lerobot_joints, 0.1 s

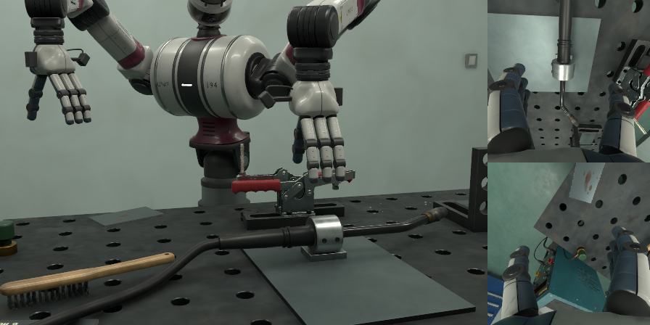R joints 135 -5 43 53 -31 -82 -53, 637 -15 247, 0 0 -100, 0 100 0, 126, tips 0 -75 145, 23 74 147, 0 74 147, -23 74 147. L joints 151 48 11 73 -47 -75 39, 547 546 176, -3 -2 -100, -70 -71 3, 126, tips 0 76 145, 23 -74 147, 0 -74 147, -23 -74 147. Torso joints 183. Camera 1428 969 354, -83 -53 -18, -54 84 -1
{"right_j1.pos": 134.8, "right_j2.pos": -4.8, "right_j3.pos": 42.7, "right_j4.pos": 53.1, "right_j5.pos": -30.9, "right_j6.pos": -81.8, "right_j7.pos": -53.4, "right_grip.pos": 100, "right_thumb_x.pos": 0.0, "right_thumb_y.pos": -75.3, "right_thumb_z.pos": 145.1, "right_index_x.pos": 23.0, "right_index_y.pos": 73.6, "right_index_z.pos": 146.7, "right_middle_x.pos": 0.0, "right_middle_y.pos": 73.6, "right_middle_z.pos": 146.7, "right_ring_x.pos": -23.0, "right_ring_y.pos": 73.6, "right_ring_z.pos": 146.7, "left_j1.pos": 151.4, "left_j2.pos": 48.5, "left_j3.pos": 11.0, "left_j4.pos": 72.6, "left_j5.pos": -46.5, "left_j6.pos": -74.9, "left_j7.pos": 39.2, "left_grip.pos": 100, "left_thumb_x.pos": 0.0, "left_thumb_y.pos": 75.7, "left_thumb_z.pos": 144.9, "left_index_x.pos": 23.0, "left_index_y.pos": -74.1, "left_index_z.pos": 146.5, "left_middle_x.pos": 0.0, "left_middle_y.pos": -74.0, "left_middle_z.pos": 146.6, "left_ring_x.pos": -23.0, "left_ring_y.pos": -74.0, "left_ring_z.pos": 146.6, "t1.pos": 182.5}

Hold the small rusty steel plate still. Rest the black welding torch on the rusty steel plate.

{"right_j1.pos": 134.7, "right_j2.pos": -4.8, "right_j3.pos": 42.7, "right_j4.pos": 53.0, "right_j5.pos": -30.9, "right_j6.pos": -81.8, "right_j7.pos": -53.5, "right_grip.pos": 100, "right_thumb_x.pos": 0.0, "right_thumb_y.pos": -75.3, "right_thumb_z.pos": 145.1, "right_index_x.pos": 23.0, "right_index_y.pos": 73.6, "right_index_z.pos": 146.8, "right_middle_x.pos": 0.0, "right_middle_y.pos": 73.6, "right_middle_z.pos": 146.8, "right_ring_x.pos": -23.0, "right_ring_y.pos": 73.6, "right_ring_z.pos": 146.8, "left_j1.pos": 151.4, "left_j2.pos": 50.7, "left_j3.pos": 13.2, "left_j4.pos": 72.1, "left_j5.pos": -50.1, "left_j6.pos": -74.8, "left_j7.pos": 39.9, "left_grip.pos": 100, "left_thumb_x.pos": 0.0, "left_thumb_y.pos": 75.7, "left_thumb_z.pos": 144.9, "left_index_x.pos": 23.0, "left_index_y.pos": -74.1, "left_index_z.pos": 146.5, "left_middle_x.pos": 0.0, "left_middle_y.pos": -74.1, "left_middle_z.pos": 146.5, "left_ring_x.pos": -23.0, "left_ring_y.pos": -74.1, "left_ring_z.pos": 146.5, "t1.pos": 182.9}
